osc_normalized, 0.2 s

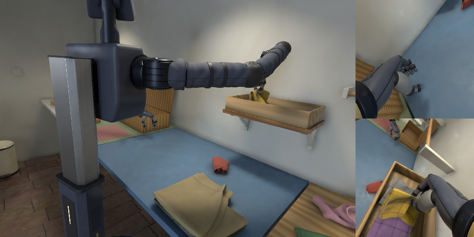R 587 -463 435, -3 -9 -100, 45 89 -9, 0, tips 13 31 124, 18 45 123, 7 45 63, -10 43 56, -22 42 51. L 537 204 108, 10 -10 -99, -75 65 -14, 37, tips 15 -21 124, 21 -73 125, 4 -73 125, -13 -73 121, -28 -75 109. Base. Camera -486 -649 556, 82 50 -27, 53 -84 5

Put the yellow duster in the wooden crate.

[0.022, 0.057, -0.058, -0.004, 0.013, 0.024, 1.00, 0.000, 0.000, 0.000, 0.000, 0.000, 0.000, 0.000, 0.000, 0.000, 0.000, 0.000, 0.000, 0.000, 0.000, 0.000, 0.000, 0.000, 0.000, 0.000, 0.000, 0.000, 0.22, 0.000, 0.000, 0.000, 0.000, 0.000, 0.000, 0.000, 0.000, 0.000, 0.000, 0.000, 0.000, 0.000, 0.000, 0.000, 0.000, 0.000, 0.000]
